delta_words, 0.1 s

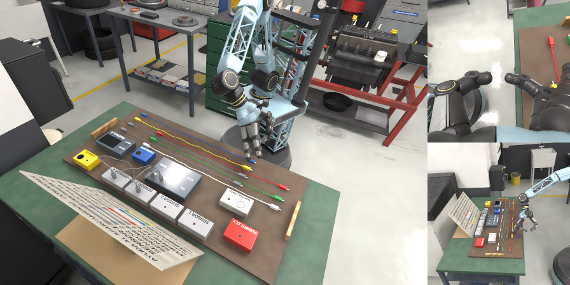R 249 611 702, 68 69 -23, -49 20 -85, 23, tips 0 -25 158, 30 124 157, 0 22 161, -30 123 159. Base. Camera 704, 3 68 73, 100 -5 0

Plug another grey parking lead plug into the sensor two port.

R right 5 down 21 away 3 tipright 1t500500500i500500500m500500500r500502498 B500500500
